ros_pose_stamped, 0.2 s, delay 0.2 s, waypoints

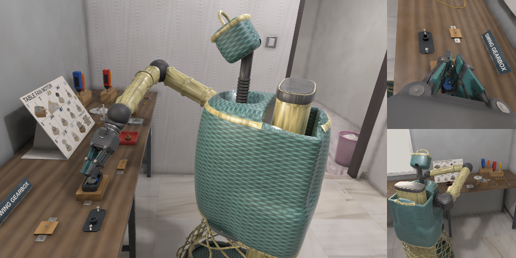R 452 352 891, -4 76 -65, 100 6 1, 11. Base. Camera -164 948 1397, 36 -85 -38, -91 -41 6
pose: {position: {x: 0.4521, y: 0.3521, z: 0.8908}, orientation: {x: -0.622, y: -0.661, z: -0.291, w: 0.304}}
gripper: {position: 0.0107}
base: {forward: 0.0000, left: 0.0000, turn_left: 0.000}

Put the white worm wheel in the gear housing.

pose: {position: {x: 0.4521, y: 0.3521, z: 0.8828}, orientation: {x: -0.622, y: -0.661, z: -0.291, w: 0.303}}
gripper: {position: 0.0000}
base: {forward: 0.0001, left: 0.0000, turn_left: 0.001}
